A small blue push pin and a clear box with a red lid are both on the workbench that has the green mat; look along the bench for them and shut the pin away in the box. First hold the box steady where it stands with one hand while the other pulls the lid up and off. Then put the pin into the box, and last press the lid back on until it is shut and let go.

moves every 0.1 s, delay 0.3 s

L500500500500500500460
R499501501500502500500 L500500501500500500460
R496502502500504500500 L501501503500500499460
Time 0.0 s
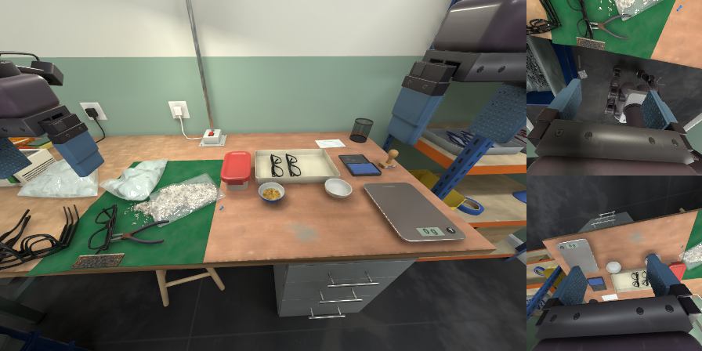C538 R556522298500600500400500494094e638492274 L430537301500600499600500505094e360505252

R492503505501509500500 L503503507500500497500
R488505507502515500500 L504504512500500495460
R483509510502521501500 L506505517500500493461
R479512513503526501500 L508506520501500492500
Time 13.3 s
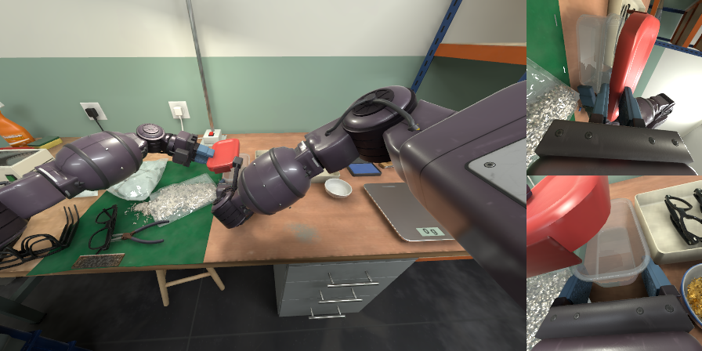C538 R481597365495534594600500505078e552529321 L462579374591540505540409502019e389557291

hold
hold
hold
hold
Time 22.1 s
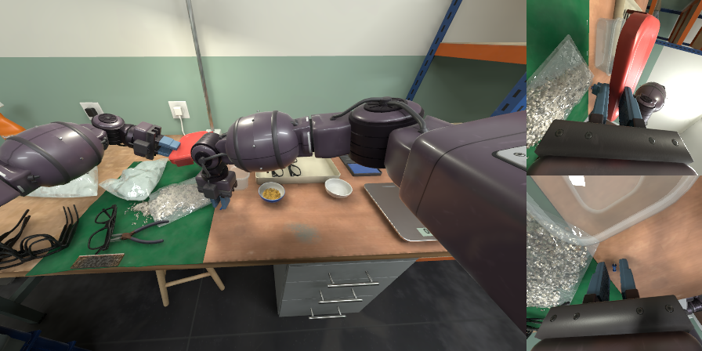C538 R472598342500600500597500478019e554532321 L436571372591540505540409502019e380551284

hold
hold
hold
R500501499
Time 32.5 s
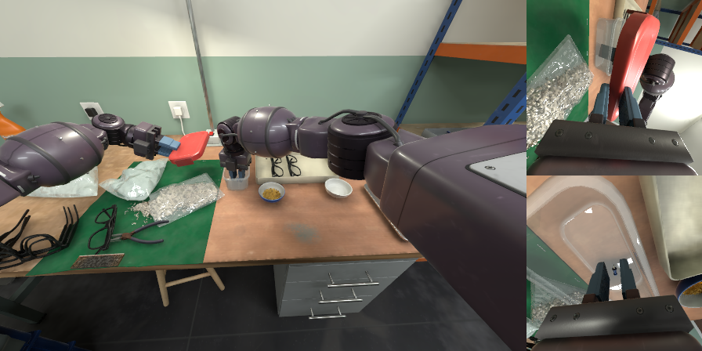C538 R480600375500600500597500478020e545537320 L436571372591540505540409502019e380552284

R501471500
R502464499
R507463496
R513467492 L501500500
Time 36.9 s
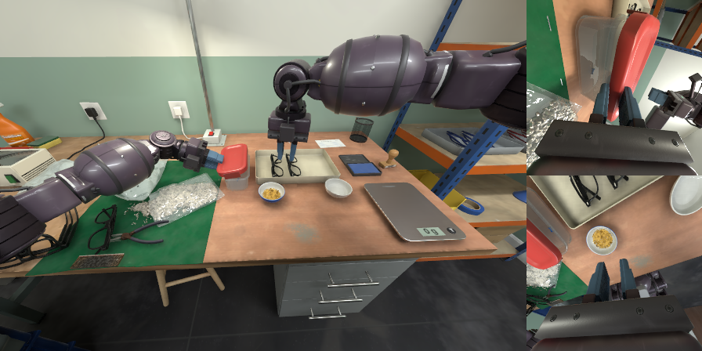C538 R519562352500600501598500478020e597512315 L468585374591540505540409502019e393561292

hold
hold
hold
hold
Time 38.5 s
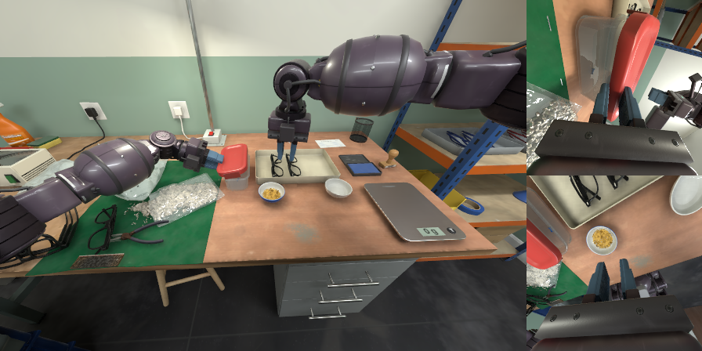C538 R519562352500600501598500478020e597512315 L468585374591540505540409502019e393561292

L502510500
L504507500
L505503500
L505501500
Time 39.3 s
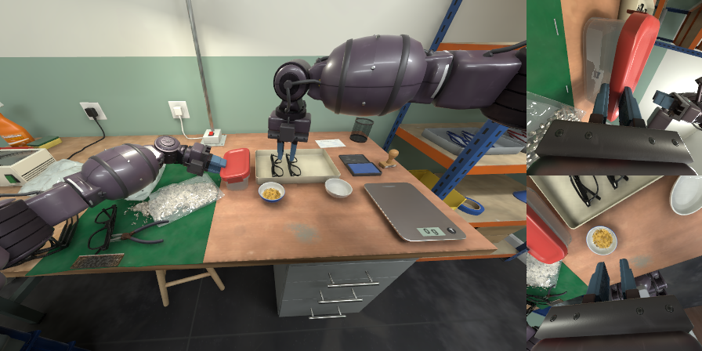C538 R519562352500600501598500478020e597512315 L471589374591540505540409502019e395563292

L499502500499500509500
L500501500500500508500
L500501500500500506500
hold
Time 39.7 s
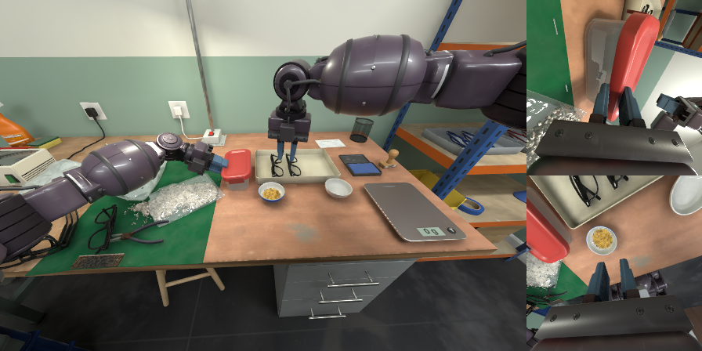C538 R519562352500600501598500478020e597512315 L471589374587548505548412503019e395560293

hold
hold
L500502500500500501500
L500504500
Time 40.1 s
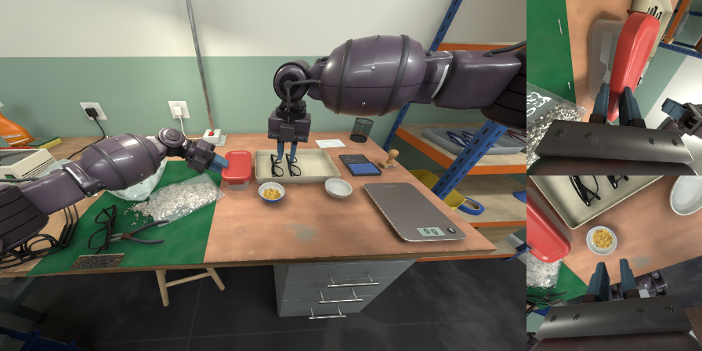C538 R519562353500600501598500478020e597512315 L471589374583555505555417503019e394557295

L500506500
L500508500500500502500
L500508500500500503500
L500508500
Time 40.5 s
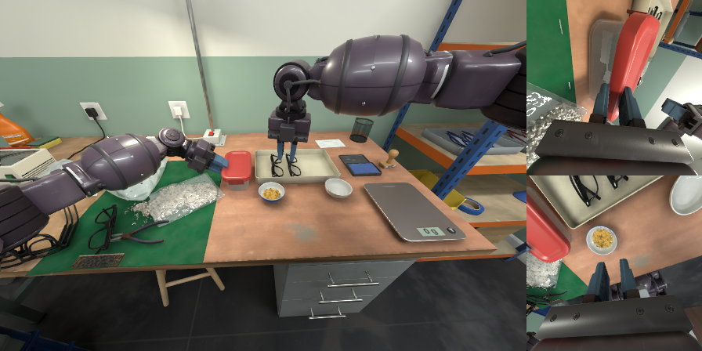C538 R519562353500600501598500478020e597512315 L471590374583555505555417504019e395558295

hold
R500500501
hold
hold
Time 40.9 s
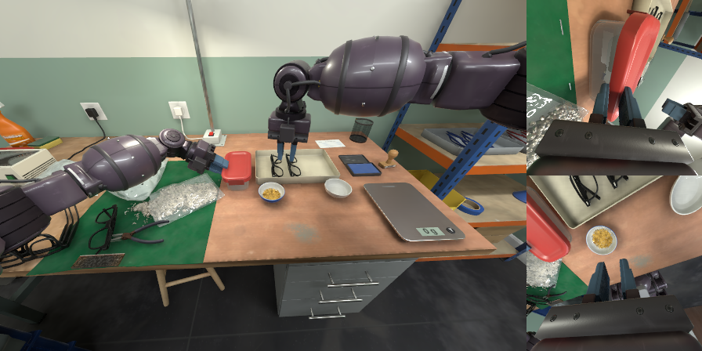C538 R519562353500600501598500478020e597512315 L471590375583555505555417503019e395558295

hold
hold
hold
L499507500500500502523
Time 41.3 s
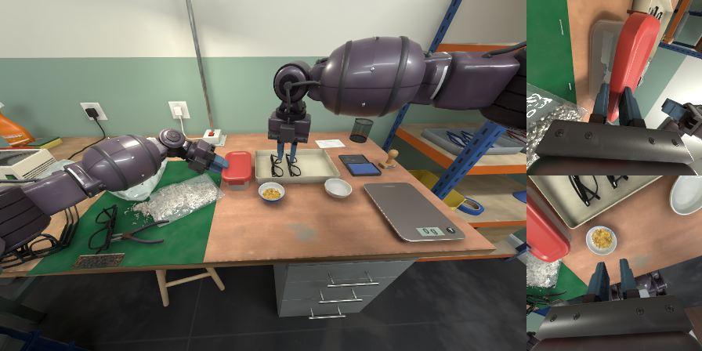C538 R519563353500600501598500478020e597512315 L471590375583555505555417503019e395558295

L499506500e499496501
L500504500
L500500500500500501500
L499494500
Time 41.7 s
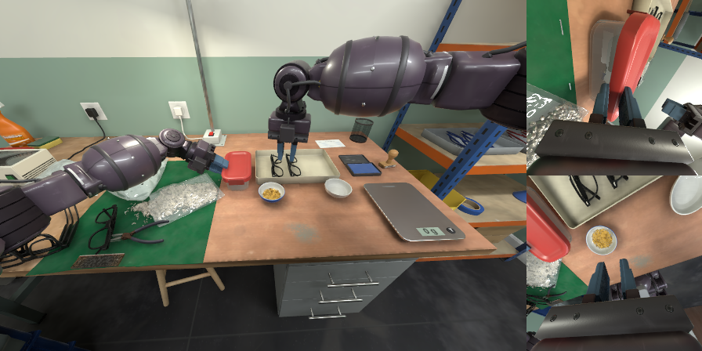C538 R519562353500600501598501478020e597512315 L471590375583555505555417503019e395558295

L496493499
L491494499
L486491500
L482482499
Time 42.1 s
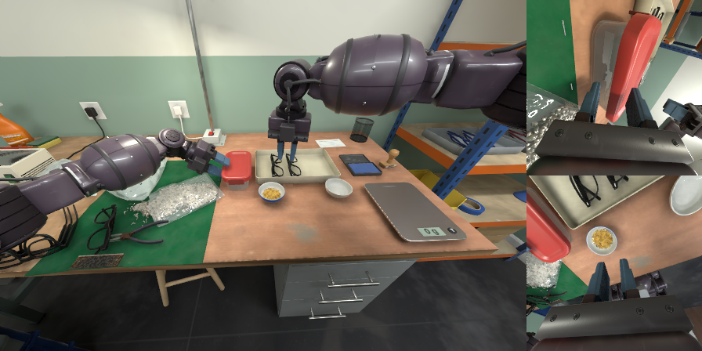C538 R519562352500600501598501478020e597512314 L471590374583556505556417503042e394557295

L479473499
L477467498
L477465499
L478466499e488480496
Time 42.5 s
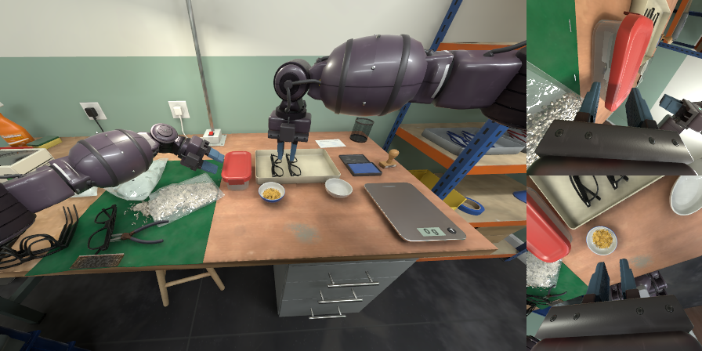C538 R519562352500600501598500478020e597512314 L465585374583556505556417503042e391554293

L481469499e490481496
L485477499
L490485499
L496494500
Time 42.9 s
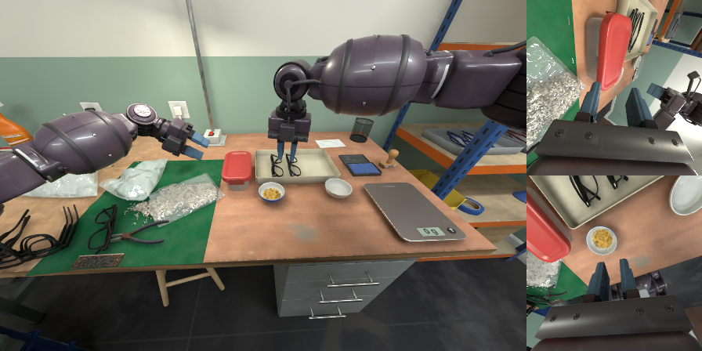C538 R519562353500600501598500478020e597512314 L456570373583556505556417503042e385547291

hold
L500500500
hold
hold
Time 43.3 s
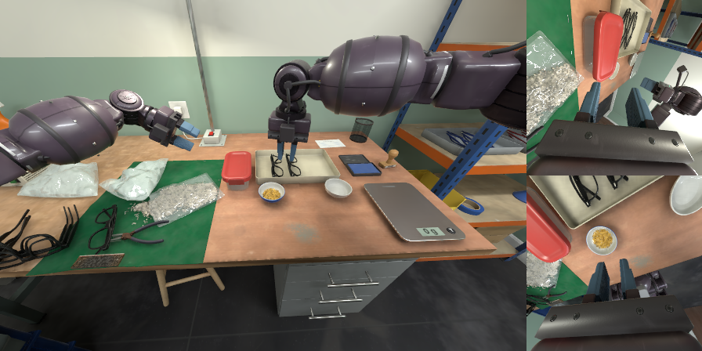C538 R519562353500600501598500478020e597512315 L451563373583556505556417503042e383543290

hold
L500502500
hold
hold
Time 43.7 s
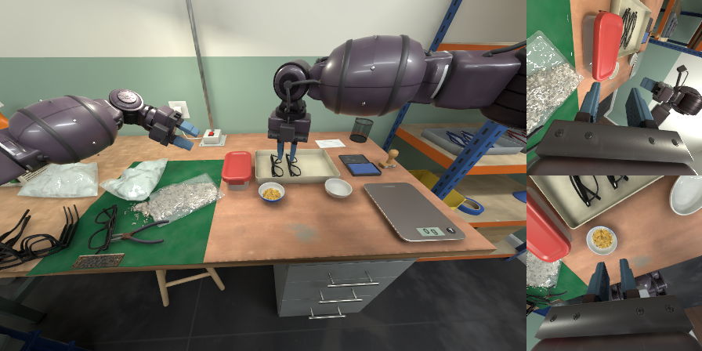C538 R519562353500600501598501478020e597512315 L451563373583556505556417503042e383543290

hold
hold
hold
hold
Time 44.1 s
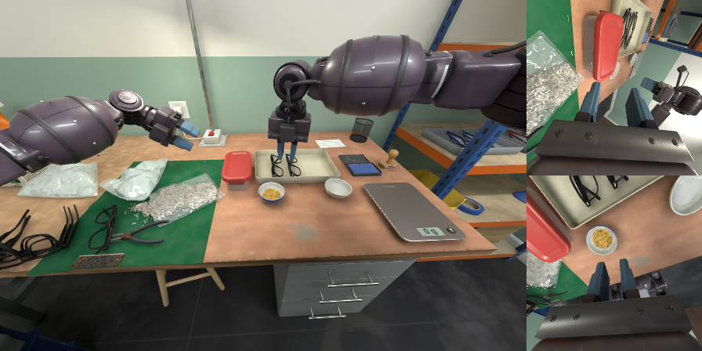C538 R519562353500600501598500478020e597512315 L451564373583556505556417503042e383543290

hold
hold
hold
hold
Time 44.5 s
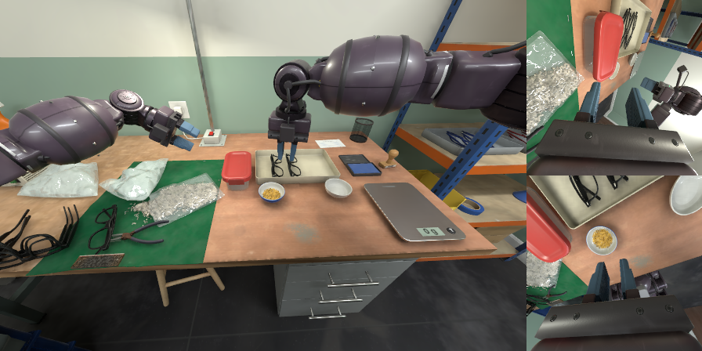C538 R519562353500600501598500478020e597512315 L451564373583556505556417503042e383543290

hold
hold
hold
hold
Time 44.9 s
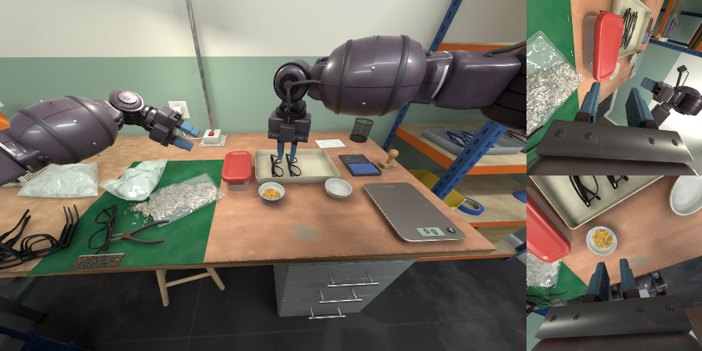C538 R519562353500600501598500478020e597512315 L451564373583556505556417503042e383543290

hold
hold
hold
hold
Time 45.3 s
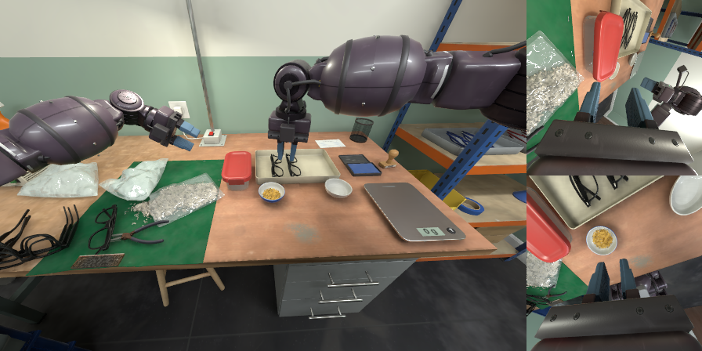C538 R519562353500600501598500478020e597512315 L451564373583556505556417503042e383543290

hold
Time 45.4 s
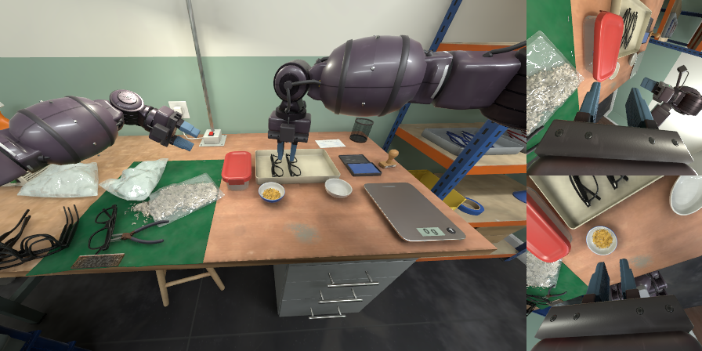C538 R519562353500600501598500478020e597512315 L451564373583556505556417503042e383543290

hold
hold
hold
hold
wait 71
done
